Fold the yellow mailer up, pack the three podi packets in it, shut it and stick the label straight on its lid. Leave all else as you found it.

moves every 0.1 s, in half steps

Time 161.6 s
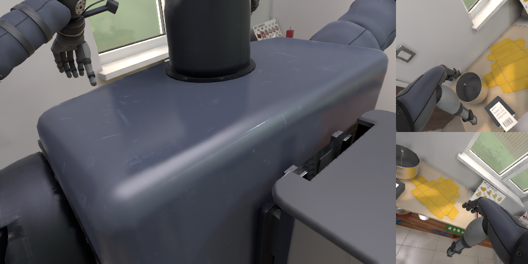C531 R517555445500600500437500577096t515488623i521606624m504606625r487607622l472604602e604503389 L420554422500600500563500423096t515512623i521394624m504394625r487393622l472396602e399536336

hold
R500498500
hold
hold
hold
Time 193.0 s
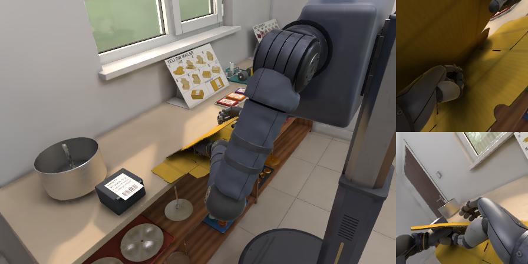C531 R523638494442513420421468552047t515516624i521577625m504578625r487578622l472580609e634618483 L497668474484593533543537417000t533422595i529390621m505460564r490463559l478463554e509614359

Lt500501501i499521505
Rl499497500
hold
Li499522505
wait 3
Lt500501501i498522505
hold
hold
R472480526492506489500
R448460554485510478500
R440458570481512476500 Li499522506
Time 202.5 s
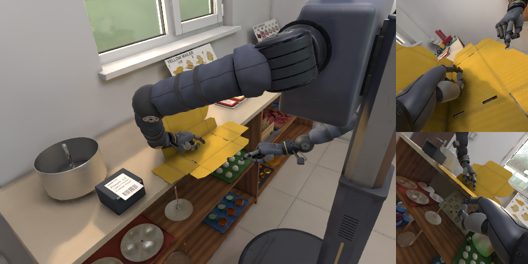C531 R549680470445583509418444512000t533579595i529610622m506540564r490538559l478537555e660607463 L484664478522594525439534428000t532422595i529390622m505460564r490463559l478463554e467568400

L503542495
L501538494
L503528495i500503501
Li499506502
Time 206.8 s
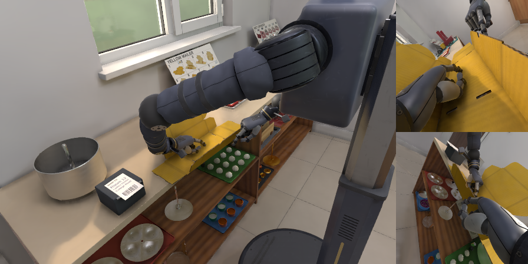C531 R542659482476597496405476483000t533579595i529610622m506540564r490538559l478537555e654607489 L484668478525593527440537429000t533422595i529389621m505460564r490463559l478463554e470575399

Lt501504503
R497502501 Li498521505
R497502501
hold
R508502518501492498500
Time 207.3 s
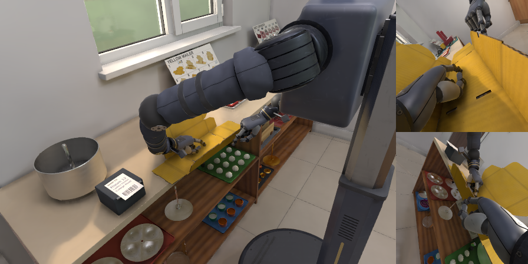C531 R542660482476597495405476482000t533579595i529610622m506540564r490538559l478537555e654607489 L485668478525593528440537429000t533422594i529389621m505460564r490463559l478463554e470575399

R530504550501480494500 Li498522505
R543506576502474492500
R545506586502474492500e502420610
R536508581501480494500e498436576 Li499522506
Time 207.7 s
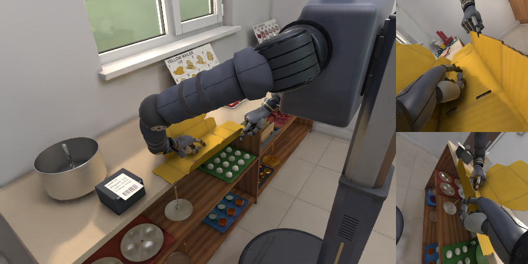C531 R551661498482598494409481464000t533579595i529610622m506540564r490538559l478537555e655593511 L485668478525593528440537429000t533422594i529389621m505460564r490463559l478463554e470575399

R522510569500488496500 Lt500503504
R502508556499494497500 Li499522506
R477502542499492497500
R461494534500490500500 Li499523505
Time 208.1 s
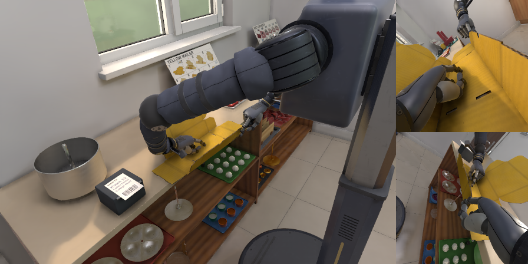C531 R550661509484598493411483458000t533579595i529610622m506540564r490538559l478537555e652589518 L485668478525593528441537429000t533423595i529390621m505460564r490463559l478463554e470575399

R456490531500490500500 L499526493
R452488526500490500500 Lt500503503
R442486519500486500500i499501499
R433486507500482500500
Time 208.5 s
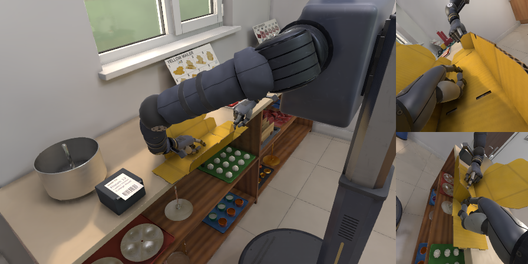C531 R541659514484598492415482451000t533579595i529608622m506540564r490538559l478537555e642594520 L485668478525593528441538429000t533423595i529390621m505460564r490463559l478463554e470575399

R431488492499482497500 Lt500502502
R438496476501482498500
R448506461500484500500
R464514449500488500500 Lt500502502
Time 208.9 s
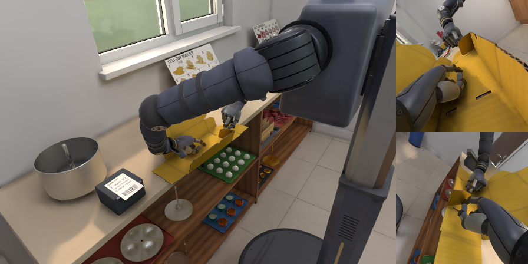C531 R527658507486598489423483439000t533579595i528609621m506540564r490538559l478537555e628599521 L485668478525593528441538429000t533423595i529390621m505460564r490463559l478463554e470575399

R485518440i500502499
R498516449i501502499 Lt500501501
R500508475
Ri501501500
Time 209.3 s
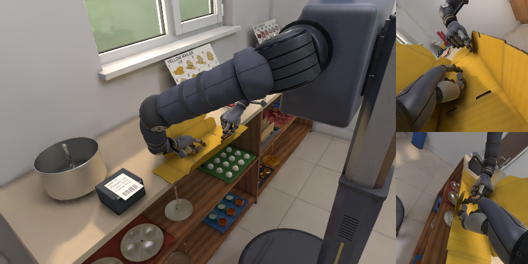C531 R527661499486599490424483437000t533579595i528610621m506540564r490538559l478537555e626602518 L485668478525593528441538429000t533422595i529390621m505460564r490463559l478463554e470575399

hold
hold
R500502500
Ri501500500 Lt499501502
hold
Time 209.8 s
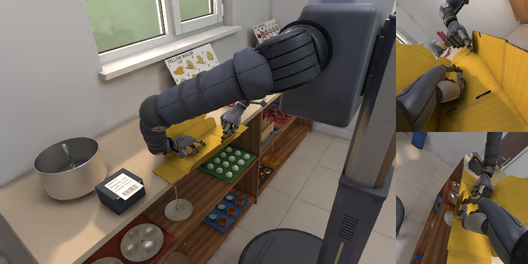C531 R527661499486599489424483438000t533579595i528611621m506540564r490538559l478537555e626602518 L485668478525593528441538429000t533422595i529390621m505460564r490463559l478463554e470575399

hold
Ri501499501
R497498519 Lt500501501
R496488546
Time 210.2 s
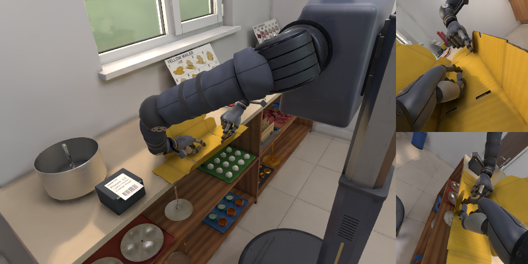C531 R527660500487599489424483438000t533579595i529611621m506540564r490538559l478537555e626602518 L485668478525593528441538429000t532422595i529390621m505460564r490463559l478463554e470575399

R503484561500504500500i501500500
R522486560500510500500i500499500
R539494546500512500500
R544500535500512500500i499500500
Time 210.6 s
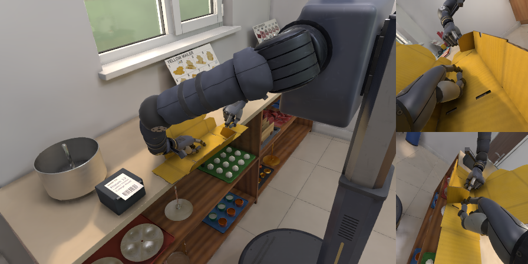C531 R530657511486599490421483441000t533579595i530610622m506540564r490538559l478537555e631597521 L485668478525592528441538429000t533422594i529390621m505460564r490463559l478463554e470575399

R546504532498510499500
R546506529498510499500
R533506523500508500500 Li499523504
R517504511
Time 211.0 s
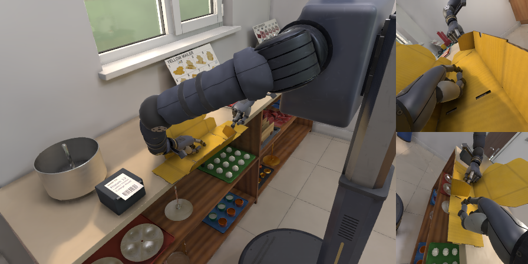C531 R541658518485598491416482448000t533579595i529610622m506540564r490538559l478537555e640593521 L485668478525592528441538429000t533422595i529390621m505460564r490463559l478463554e470575399

hold
R497502501 Li499524505
Lt500502502i499523505
hold
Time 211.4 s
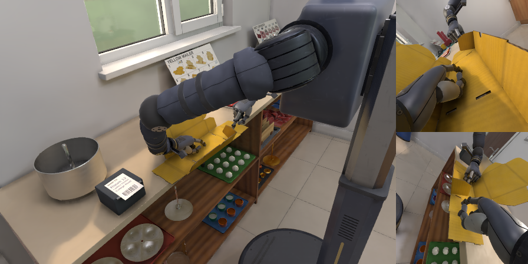C531 R542658518485598491416482448000t533579595i529610622m506540564r490538559l478537555e641593521 L485668478525593528441538429000t533422594i529390621m505460564r490463559l478463554e470575399

R493502508 Li499525505
R474506540500506500500
R453510575500512500500
R443510589500512500500
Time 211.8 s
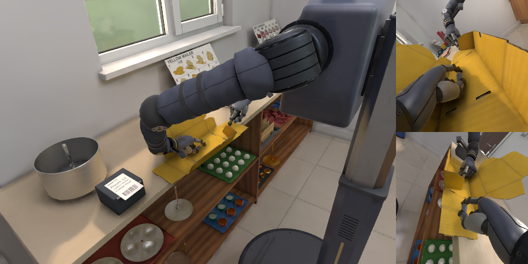C531 R537659527484598492414482452000t533579595i529610622m506540564r490538559l478537555e635595522 L485668478525593528441538429000t533422595i529390621m505460564r490463559l478463554e470575399

R440510590500512500500 Li499525506
R437512587501512498500
R436512572501512498500
R438510521 Li499524506
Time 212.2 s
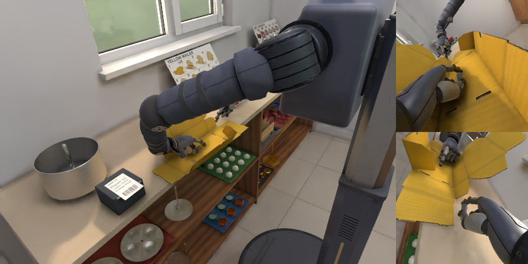C531 R524661545484598492410482460000t533579595i529610622m506540564r490538559l478537555e617598524 L485668478525593528441538429000t533422595i529390621m505460564r490463559l478463554e470575399

R450506471e472506496
R485500453502502501500e516502495
R520494459502504501500 Li499524505
R536494463 Li499523505
